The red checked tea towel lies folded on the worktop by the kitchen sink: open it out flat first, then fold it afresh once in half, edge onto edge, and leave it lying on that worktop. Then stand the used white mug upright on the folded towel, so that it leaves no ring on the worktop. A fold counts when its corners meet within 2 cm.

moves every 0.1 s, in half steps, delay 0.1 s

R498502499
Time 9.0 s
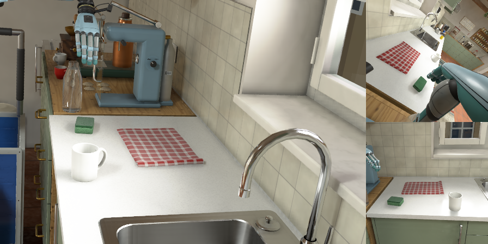C520 R423617735500600500527500404114t518487647i525624648m505625649r485625645l467623622e309573717

hold
Ri501500500r500488501l500497501
Ri502500500m502500500r500451492l502474508
Ri503500500r502431465l507437495
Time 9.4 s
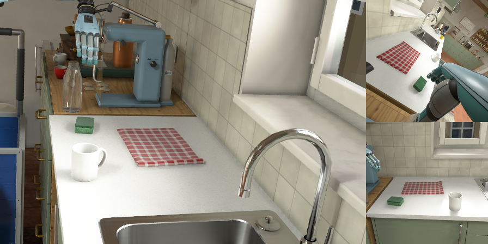C520 R423617735500600500527500404114t518487647i526624649m505625649r485615646l467619624e309573718

Rm502500500r503443437l509430461
Rr503475446l506457446
Rl501490459
Rl500501485
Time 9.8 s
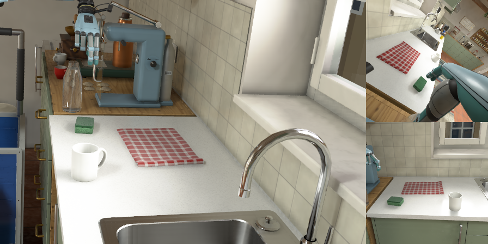C520 R423617735500600500527500404114t518487647i528624648m507625649r488547582l475545582e309573718

Ri500499500r500501498l500501494
R498506487500494500500t500503501i500494501m500496500
R499512468500484500500t500507501i500491501m500493500
R503520444500470500500t500510501i500490500m500490500
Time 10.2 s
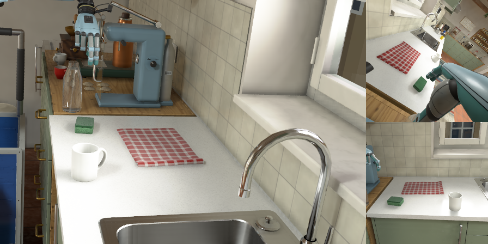C520 R424618734499600500530500405111t518491648i528617650m507621649r488548578l474546572e308573717

R505528423501460498500t500511500i500496500m500490500
R508532414501454498500t500504500i500497500m500495500
R507538411499452497500t500503500i500497500m500496500
R506542419499452497500t500504500l501500499
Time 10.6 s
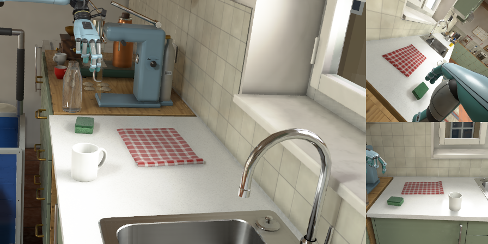C520 R425623721499600500552501414094t518500648i528611649m507612649r488548578l474546572e298572712

R503546427499452497500t500513501i500494501m500494500r500500498l501501497
R501548439499452497500t499500500i500501500m500499500r500500501l501500500
R502548448499450497500t500497500i500501500l500500501
R501550456501450498500i500502499
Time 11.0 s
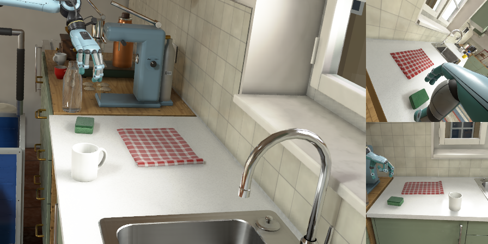C520 R426629712499600500570500429085t518505649i528608650m507608649r488548578l475547571e292572710

R501554462501450498500
R500556466501452498500
R499558468501452498500
R499558468501452498500
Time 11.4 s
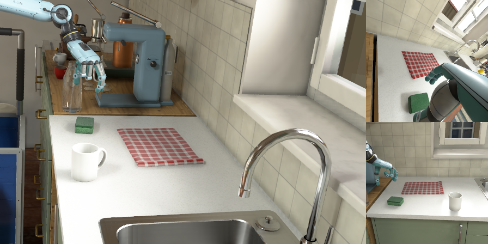C520 R427638706499600500587501451089t518502649i528609649m507609649r488548579l474547571e286572710

R499558468501450498500
R500560466501450498500
R500560466501452498500
R500558466500452500500
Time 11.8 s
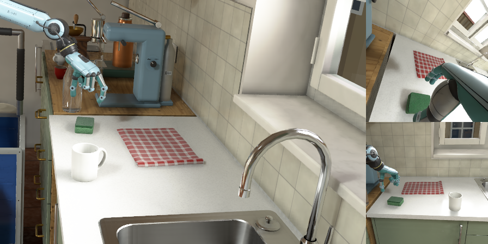C520 R427648700500600500598501481090t518502649i528609649m507609649r488548579l474547571e286573711

R501558468498452499500
R500552470498456499500
R501544475501464498500
R498530482501476498500
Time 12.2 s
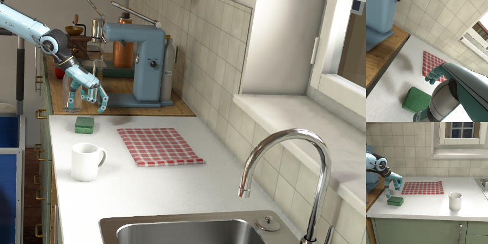C520 R427657695500600500600500505090t518502649i528609649m507609649r488548579l474547571e290573711

hold
hold
hold
hold
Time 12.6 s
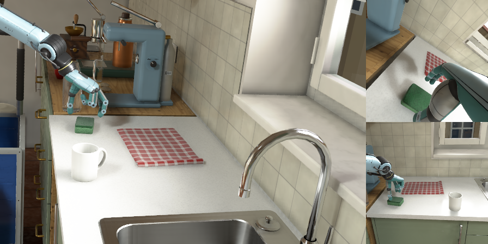C520 R427659694500600500599500511090t518502649i528609649m507609649r488548579l474547571e292573710

hold
hold
hold
R497502497
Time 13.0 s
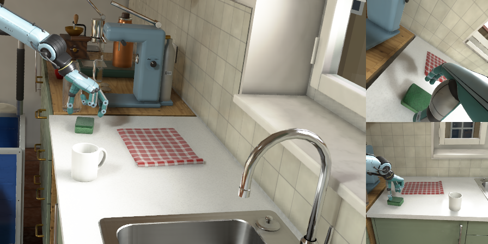C520 R427659694500600500599500511090t518502649i528609649m507609649r488548579l474547571e292573710

hold
hold
R496502499
hold
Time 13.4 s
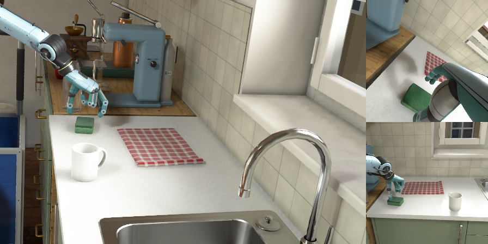C520 R427659694500600500599500511090t518502649i528609649m507609649r488548579l474547571e292573710

hold
R498504499
R498524499
R498546499
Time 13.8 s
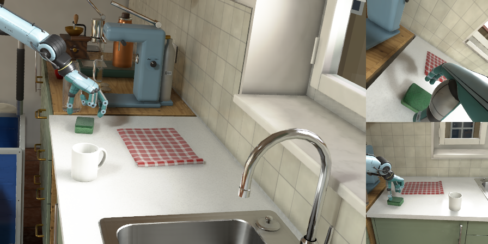C520 R427659694500600500599500511090t518502649i528609649m507609649r488548579l474547571e292573710

R497562497
R497560497
R497542497
R496524499
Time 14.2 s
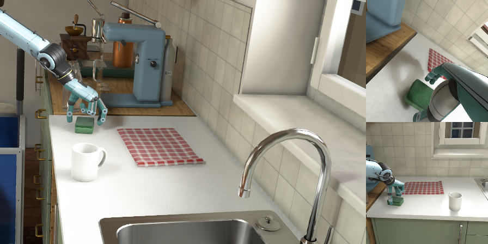C520 R427668694500600500599500511090t518502649i528609649m507609649r488548579l474547571e294574710

hold
hold
hold
Ri500497500m500498500
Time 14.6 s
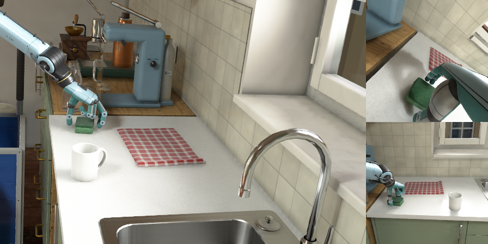C520 R427670694500600500599500511090t518502649i528609649m507609649r488548579l474547571e295574710

Rt500503499i500494500m500495500
Rt500506499i500491500m500492500
Rt500509500i500490500m500490500
Rt500510500i500490500m500489500
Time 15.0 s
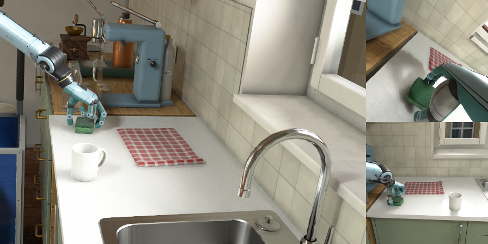C520 R427670694500600500599500511075t518508648i528600649m507601649r488548579l474547571e295574710

Rt500511500i500495500m500489500
Rt500510500i500495500m500495500
Rt500503500i500495500m500496500
Rt500503500
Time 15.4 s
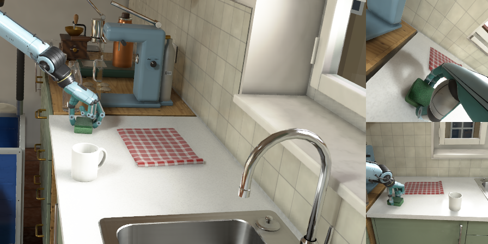C520 R427669694500600500599500511058t518517648i528593649m507593649r488548579l474547571e295574710

Rt500504500
hold
Rt500501500i500499500
Rt500505499i500497500m500497499r500500499l500500499
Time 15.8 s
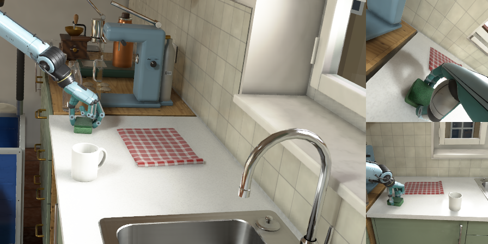C520 R427669694500600500599500511056t518517648i528591649m507591649r488548579l474547571e295574710

Rt500509499i500495500m500495499r500500496l501500497
Rt500512498i500494499m500494498
Rt500511499i499494499m500494499r500500496l501501497
Rt501510499m500494499r500500497l501501497
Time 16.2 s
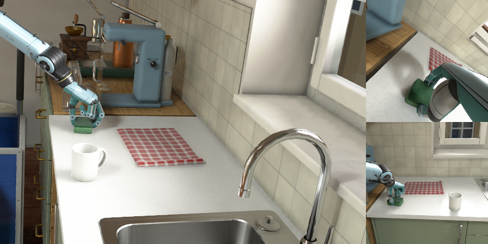C520 R427670694500600500599500511049t518522647i528588649m507588648r488548575l475547568e295574710

Rt501507500i500496500r500500497l501501497
Rt500505500m500496500r500500497l500500497
Rt500503500m500497500r500501497l500500497
Rl500501498
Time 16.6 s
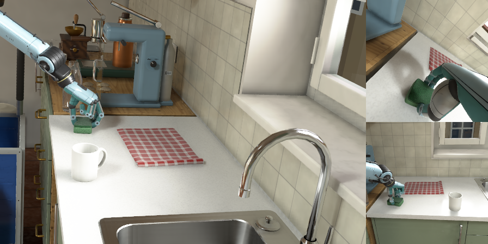C520 R427669694500600500599500511047t518522648i528587649m507586649r488548571l475548564e295574710

Rt500503500r500501500l500501500
R498502499i500498500m500498500r500500502l500500502
Rt500503500r500500503l500499503
Rr500500503l501499503
